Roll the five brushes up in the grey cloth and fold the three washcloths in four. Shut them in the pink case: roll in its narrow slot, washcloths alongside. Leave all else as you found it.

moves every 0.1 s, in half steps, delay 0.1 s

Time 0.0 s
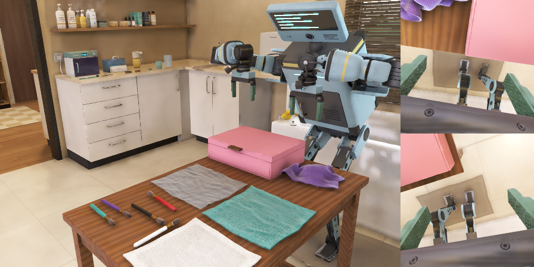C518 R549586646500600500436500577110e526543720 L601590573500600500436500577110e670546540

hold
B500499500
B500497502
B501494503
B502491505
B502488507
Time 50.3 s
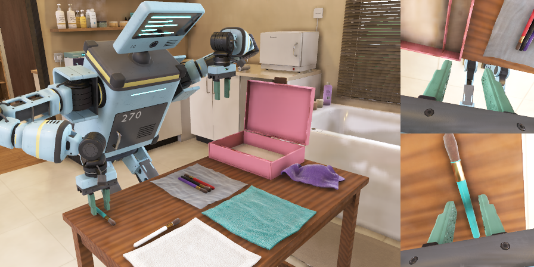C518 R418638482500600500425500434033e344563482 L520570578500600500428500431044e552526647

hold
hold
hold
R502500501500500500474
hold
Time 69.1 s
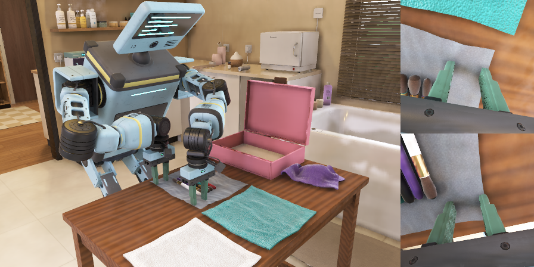C518 R459639536500600500425500433034e410575476 L495639496500600500426500433036e513564569

hold
hold
R500502500 L500502500
R500504500 L500504500
R500504500 L500506500
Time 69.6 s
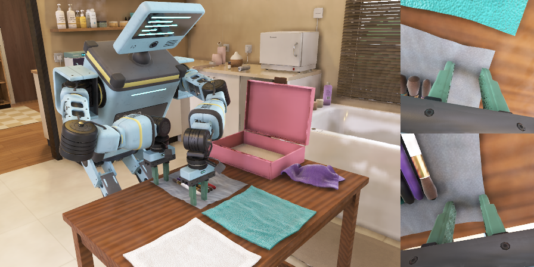C518 R459639536500600500425500433034e410576476 L495639496500600500426500433036e513565569

R500504500 L500506500
R500506500 L500508500
hold
R498506499
L500506500
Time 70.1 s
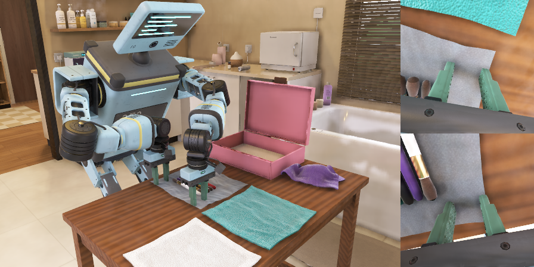C518 R459639536500600500425500433034e410576476 L495639496500600500426500433036e513565569

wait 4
R500504500499500502494 L502506501500500500492
R502506504 L502506504
R504506505500500500493 L505506506500500500490
R504504505 L507506507
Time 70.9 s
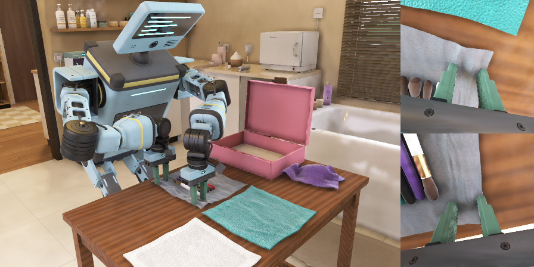C518 R460639536500600500425500433023e411576477 L495639497500600500426499433023e514565569

R505504503500500500495 L508506506503500499494
R507506505 L508506506
R507506507500500500491 L509508508500500500491
R512506511502500501491 L514508512500500500491
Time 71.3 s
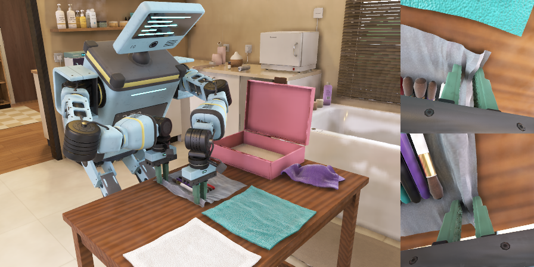C518 R461639537500600500425500433011e412576477 L496639498500600500426500433011e515565570

R512506511502500501495 L514506512500500500495
R505506506500500500500
L505508503
hold
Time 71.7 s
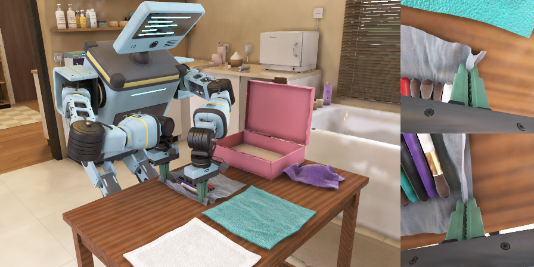C518 R463639539500600500425500433002e415577478 L497639499499600499425499433002e518564571

R500504500
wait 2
R501496503499500502500 L505498503
R501486503498500503500 L507488505500500500500
R502476504497500505500 L508478503498500503500
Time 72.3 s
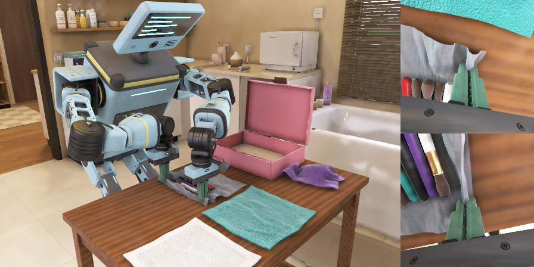C518 R463639539500600499426499433002e415577478 L498639500499600500425499433002e518564571

R504472505495500507500 L508474506495500507500
R507474507493500510500 L507476507494500508500
R510480510492500512500 L512478508492500509500
R513484509492500512500 L512482511492500509500
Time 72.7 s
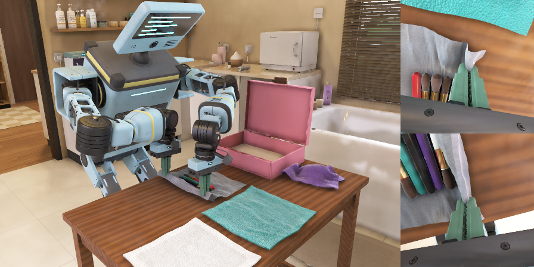C518 R464633540494600495426492433002e421573480 L500634501495600496426494433002e523561575

R512486511492500509500 L512486511490500510500
R513490514492500509500 L511492512492500512500
R513494514490500510500 L513496514492500512500
R514498512490500510500 L514498512492500509500
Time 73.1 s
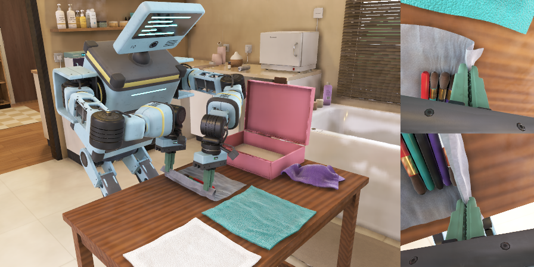C518 R466631543487598489427483434002e429571484 L502631504487599490426484434002e531561581

R515500513492500509500 L514498512492500509500e529500532
R514500515493500510500e537486528 L513498514490500510500e528500529
R514498515493500510500e538480529 L514498515490500510500
R514498515492500509500e537478528 L514500515493500510500
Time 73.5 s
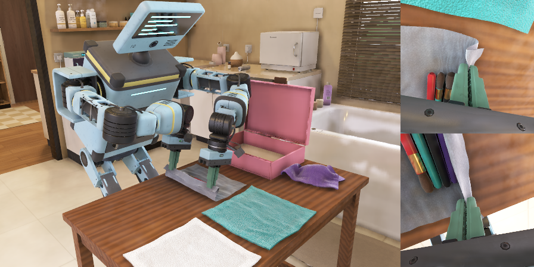C518 R469631546479596483428473436002e438569490 L505631506481597483428474436002e537561587

R512498511493500507500e532480527 L514500512494500508500
R509500508494500505500 L509500508495500507500
R507500507 L507500507497500505500
R505500503499500502500
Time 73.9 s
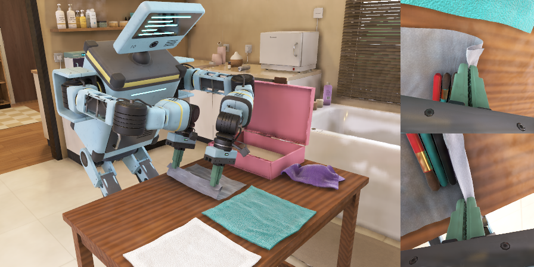C518 R472630548475594478430466437002e445566496 L508630509475594479430467437002e542563593

R502500501
hold
hold
hold
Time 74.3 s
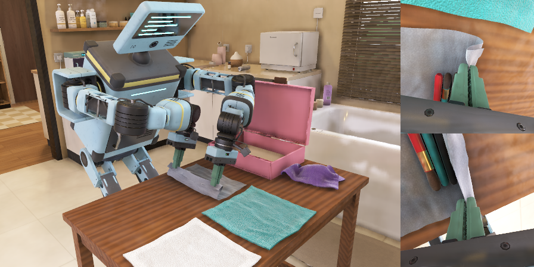C518 R472630548474594477430466437002e445566497 L508630509475594478430467437002e542563594

hold
hold
hold
hold
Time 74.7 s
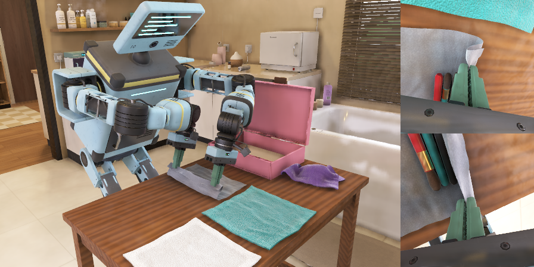C518 R472630548474594477430466437002e445566497 L508631509475594478430467437002e542563594

hold
hold
hold
R505500503499500502500e509490508 L503500502497500501500
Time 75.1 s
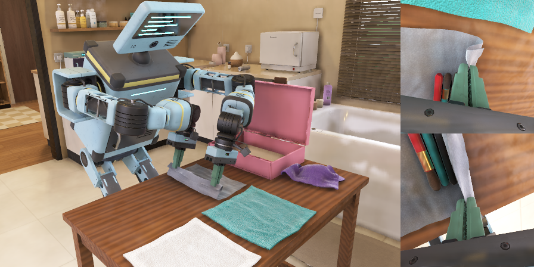C518 R472630548474594478430466437002e445566496 L508630509475594478430467437002e542563594

R507500507497500505500e517484517 L507500507496500502500
R511500512495500507500e523480523 L513502514495500507500
R515502513494500505500e527484531 L514502515494500508500
R515504513494500505500 L515502513493500507500
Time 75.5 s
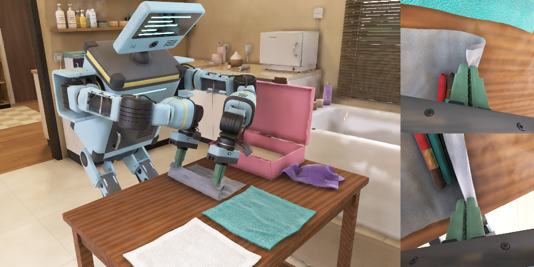C518 R474630550471592475431462438002e448563500 L510631511472593476431463438002e544564597

R514504515494500505500 L515504513494500505500
R514504515494500508500 L514506515495500507500
R514504515494500508500 L513504514494500508500
R515506513493500507500 L514506515494498508500
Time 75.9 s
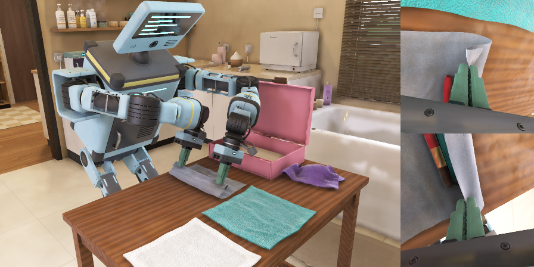C518 R477631553466590471433456440002e453563506 L513631514468590472433457440002e547566602

R514508512494500505500 L513506514493500507500
R510506510497500505500 L510504510494500505500
R505504506498500503500 L508504506
R503502502
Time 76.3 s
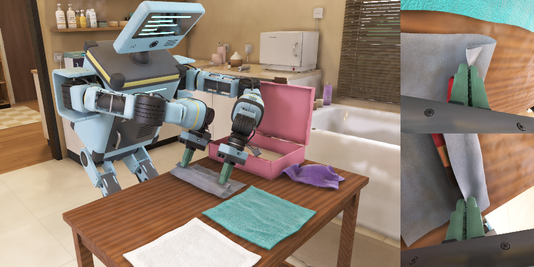C518 R480633556463587468435451442002e457564512 L516633516464587467435451442002e550569608

hold
hold
R502502501 L503502502
R504504505501500498500 L504504505501500498500
